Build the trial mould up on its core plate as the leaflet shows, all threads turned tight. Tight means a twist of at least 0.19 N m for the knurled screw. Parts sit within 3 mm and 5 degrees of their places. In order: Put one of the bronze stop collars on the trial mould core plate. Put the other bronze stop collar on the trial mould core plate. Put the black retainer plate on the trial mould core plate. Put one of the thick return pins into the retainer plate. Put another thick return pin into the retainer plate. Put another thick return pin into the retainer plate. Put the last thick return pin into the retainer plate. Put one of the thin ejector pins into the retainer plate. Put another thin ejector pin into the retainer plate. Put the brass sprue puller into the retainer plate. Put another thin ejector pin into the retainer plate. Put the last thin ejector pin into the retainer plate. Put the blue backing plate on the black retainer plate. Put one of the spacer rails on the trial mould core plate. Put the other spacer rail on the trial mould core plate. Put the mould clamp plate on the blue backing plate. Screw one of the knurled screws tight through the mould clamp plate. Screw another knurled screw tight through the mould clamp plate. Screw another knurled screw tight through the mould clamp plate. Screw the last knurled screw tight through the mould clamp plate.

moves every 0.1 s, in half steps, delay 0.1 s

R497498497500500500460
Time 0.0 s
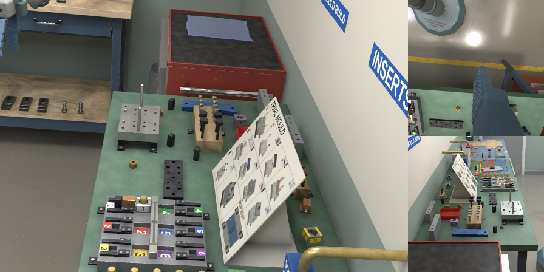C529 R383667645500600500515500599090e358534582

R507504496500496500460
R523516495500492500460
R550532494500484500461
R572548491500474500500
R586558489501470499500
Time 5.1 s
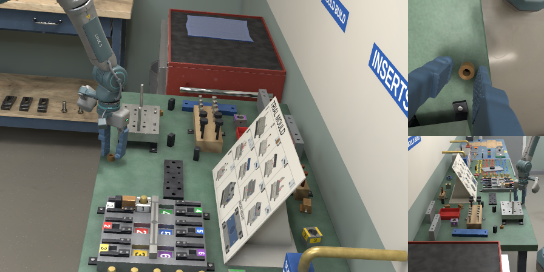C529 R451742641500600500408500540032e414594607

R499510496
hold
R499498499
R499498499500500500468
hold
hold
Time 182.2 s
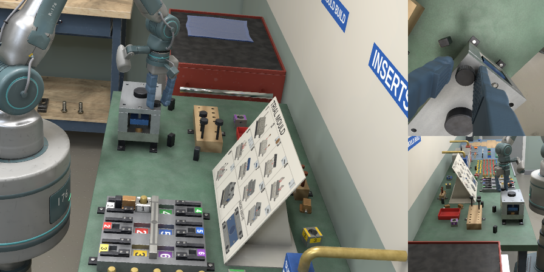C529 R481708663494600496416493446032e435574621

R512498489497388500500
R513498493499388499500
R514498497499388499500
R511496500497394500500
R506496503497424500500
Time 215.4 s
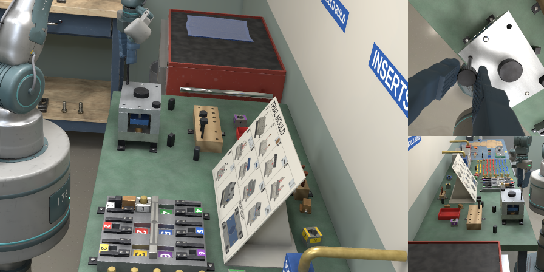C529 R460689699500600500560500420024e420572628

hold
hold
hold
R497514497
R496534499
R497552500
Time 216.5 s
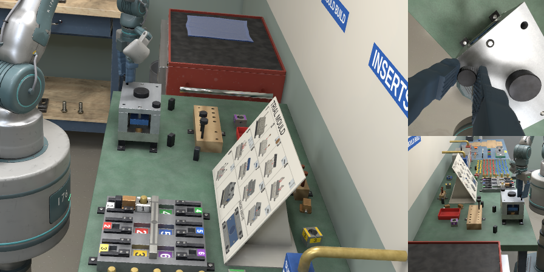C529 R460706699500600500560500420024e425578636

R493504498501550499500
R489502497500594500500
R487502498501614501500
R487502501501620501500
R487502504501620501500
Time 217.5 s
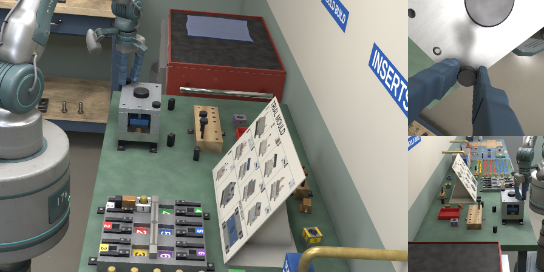C529 R456708699500600499413500450023e423578638

R500502514501620499500
R503502514501620499500
R505502511501620499500
R507500510501620499500
R510500507501620499500
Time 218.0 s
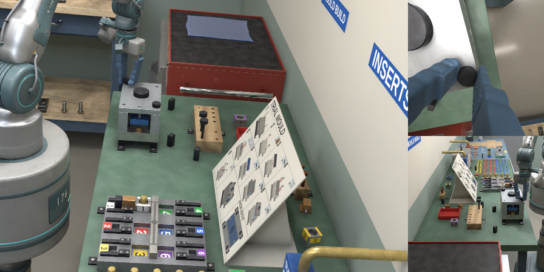C529 R456708703499600499424500565024e424580640

R511500506501620499500
R511500503501620499500
R513500499501620499500
R511500497500618497500
R511500495499618499500
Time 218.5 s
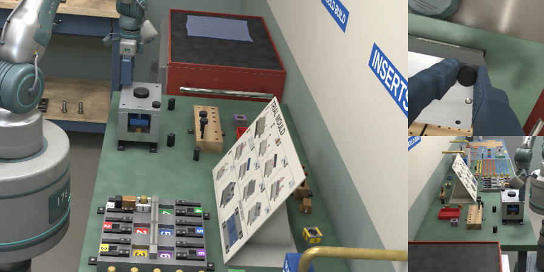C529 R458708704499600500514500599024e425580640

R509500492500620500500
R507500490499620499500
R504500487499620499500
R503500489500614500500
R500500492500582500500
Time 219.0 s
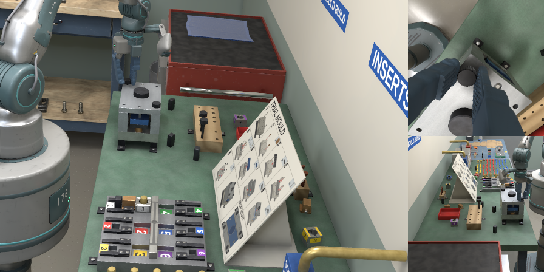C529 R461708702500600500595500532024e426580639

R499500496500544500500
R499500499500518500500
hold
hold
R499500499500500500510
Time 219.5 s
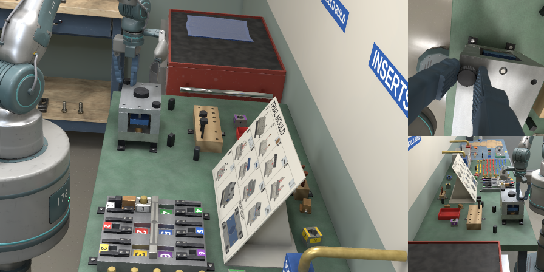C529 R461708701500600500600500492024e426580638

R499500499500500500508
hold
hold
R497498500500492500500
R501496504500454497500
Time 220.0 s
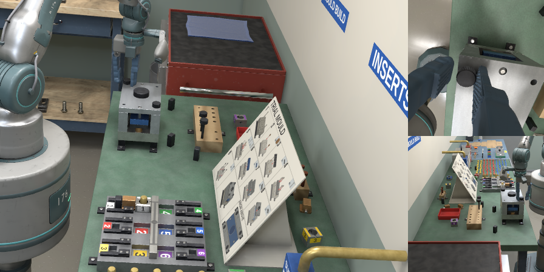C529 R461709701500600500600500492032e426580638

R504494510500412497500
R498494513501390499500
R493496510501388499500
R489496508501388499500
R484496507501388499500
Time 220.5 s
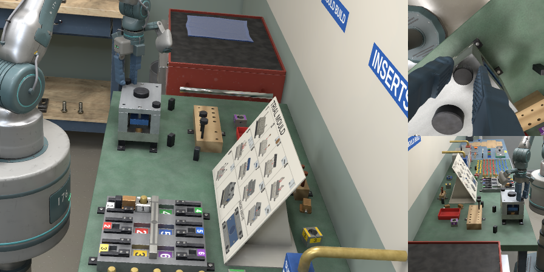C529 R461708704501600501563499577032e426580640

R483498505501388499500
R483498503503386500500
R484498498503386500500
R483496494503388500500
R483496491501388501500
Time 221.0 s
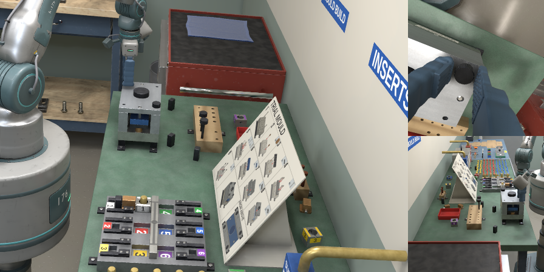C529 R457708705500600502473498596032e425580640

R485498490501388501500
R488498487501388501500
R490498484501388501500
R493498484500388503500
R496498484500388503500
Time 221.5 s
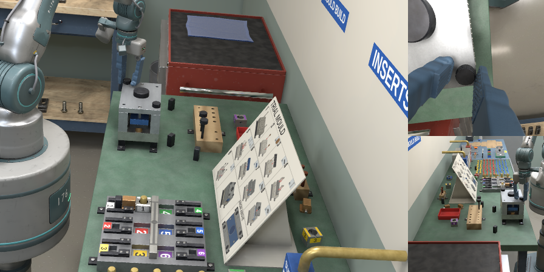C529 R455708702496600501403496525032e424579638

R499498484499386501500
R502498482499386501500
R505496485499388501500
R509496486499388501500
R510498490497388500500
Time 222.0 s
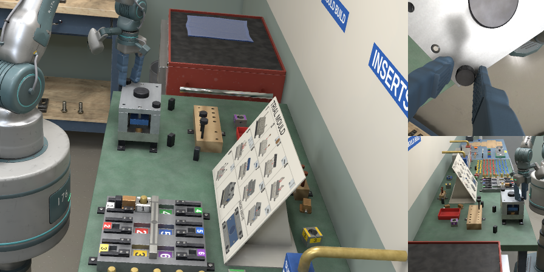C529 R456708698496600495439494421032e425579638

R511498492497388500500
R513498496497388500500
R514498497499388499500
R513498502499388499500
R510496504499394499500
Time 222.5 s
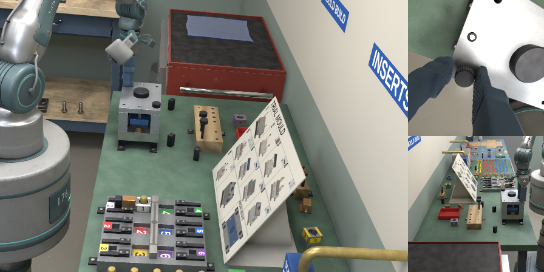C529 R460708697503600493538492408032e425579639

R504496507499424499500
R497498506499460499468
R497498503500484497500
hold
hold
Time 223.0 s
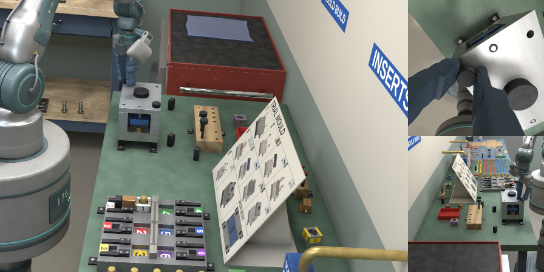C529 R461708699507600493570491429024e424579639

R497498497500510500500
R493498496501550501500
R489498494501594501500
R486498494500616500500
R484496498500620500500
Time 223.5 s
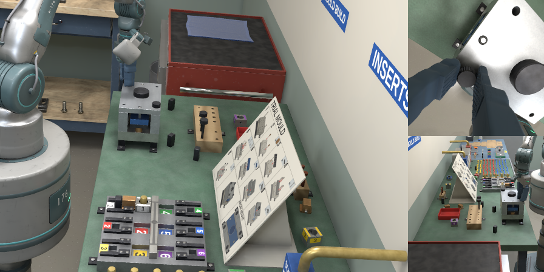C529 R459708698503600492530491405023e424580640

R484496501501620501500
R486496505501620501500
R487496507500618500500
R488496511500618500500
R493496513500620500500
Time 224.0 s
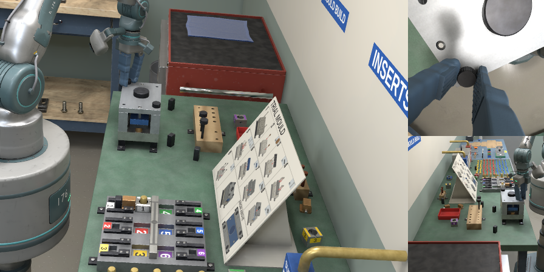C529 R456708698494600493428491431023e426580640

R494496514503620500500
R498496516503620500500
R501496516503620500500
R505496514501618499500
R507496513501618499500
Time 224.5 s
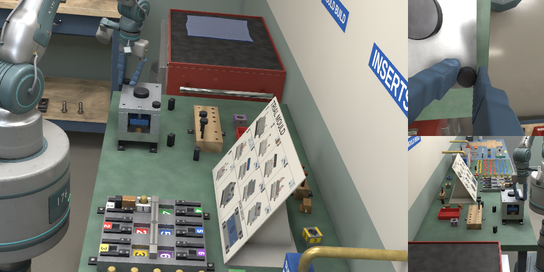C529 R455708702492600502407491535023e426579638

R511496512501620499500
R513496510501620499500
R514496506501620499500
R516496502501618499500
R516496499501618499500
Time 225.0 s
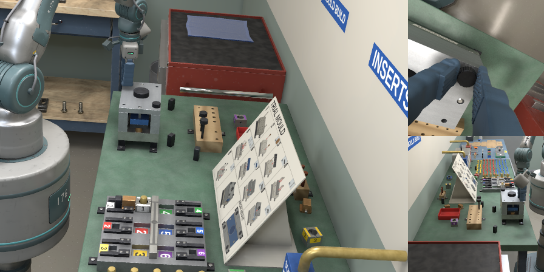C529 R457708704498600508491492599023e425578637

R514496495501620499500
R514496492500620497500
R512496489500618497500
R509496486501618499500
R506496486500612500500
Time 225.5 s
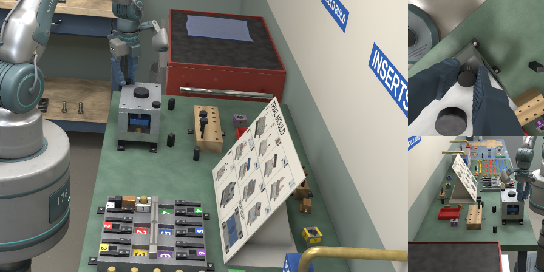C529 R461709703507600504585492552023e424578637

R503496489499580499500
R502494493499542499500
R500494494500516500500
hold
R500494497
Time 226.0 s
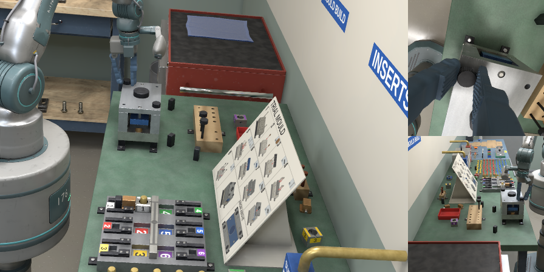C529 R461709701508600500600492504023e424579638

hold
R500494497501500499510
R500494497501500499509
hold
R499496499499498499500
R497498500499490499500
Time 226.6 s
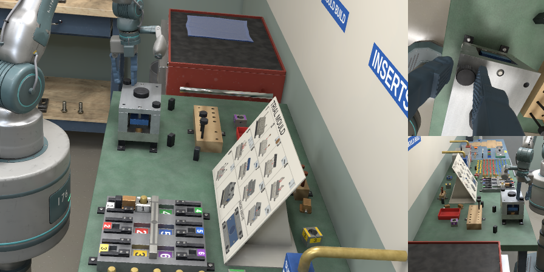C529 R462708701509600501600491504032e424578638

R498500507500450500500
R500498511500406500500
R497498511500384500500
R488498511500380500500
R484498510500380500500
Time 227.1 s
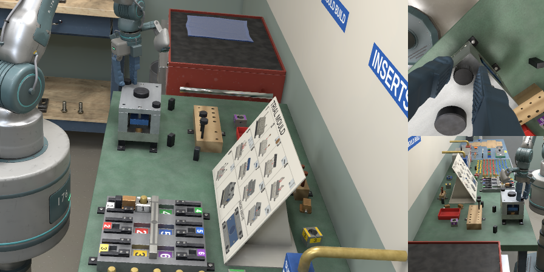C529 R461709704506600505574492567032e424579638

R481496507501380499500
R482496501501380501500
R482496498501380501500
R482498495500382500500
R483498491500382500500
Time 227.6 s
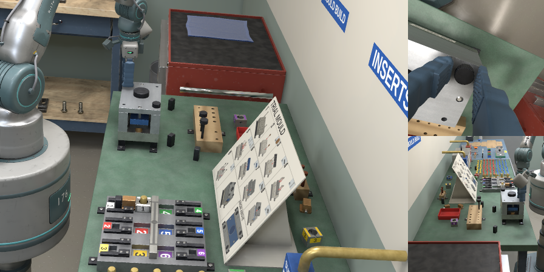C529 R457708705498600508472492596032e425579638

R485498487500380500500
R488498484500380500500
R490498484500380500500
R495498483499380501500
R498498480499382501500
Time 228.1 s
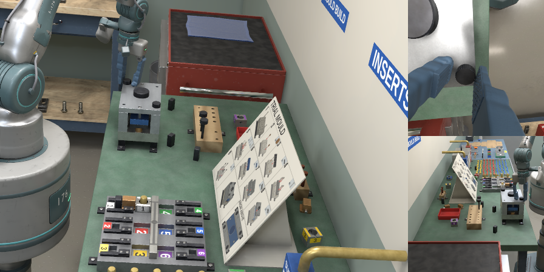C529 R454708701492600500401492506032e425579639

R502498482500382500500
R503496483500380500500
R507496485500380500500
R510498487499382499500
R513498490499382499500
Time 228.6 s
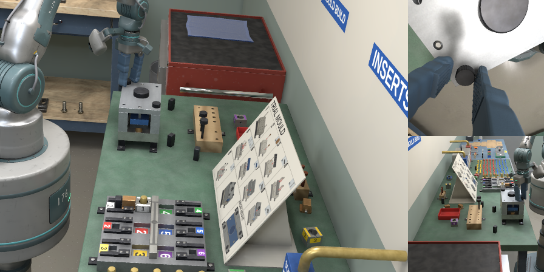C529 R456708698495600493442492419032e425580639

R514498495499380499500
R514496497499380499500
R513496502500382500500
R511498506500388500500
R506498506499420499500
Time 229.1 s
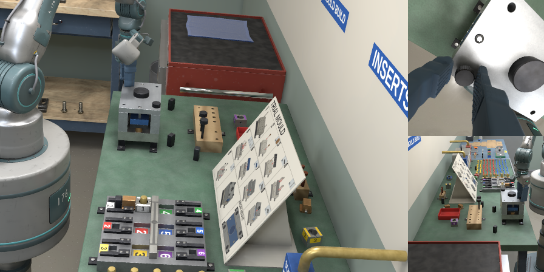C529 R460708697503600492546492412032e425579639

R497498506500458497468
R496496504501484499500
hold
hold
R496498499500510500500
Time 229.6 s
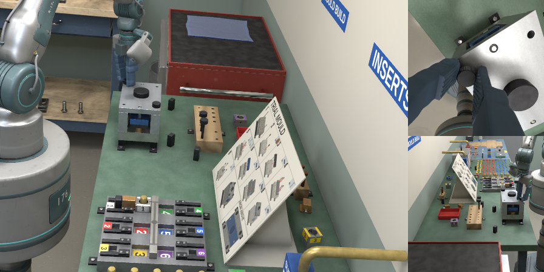C529 R461708699506600494570491429024e424579639

R493496496500550500500
R489496494500596500500
R486496494501616501500
R484496498501620501500
R484496501500622500500
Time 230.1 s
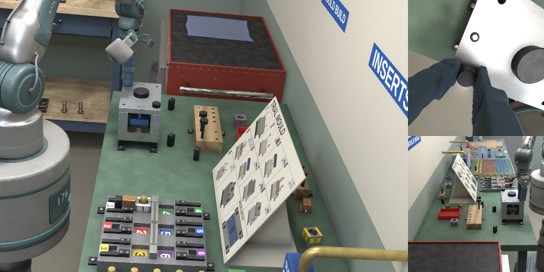C529 R458709698500600491498491400024e425580640

R486496505500622500500
R489496508500620500500
R488496511501620499500
R493496513501620499500
R494496514503620500500
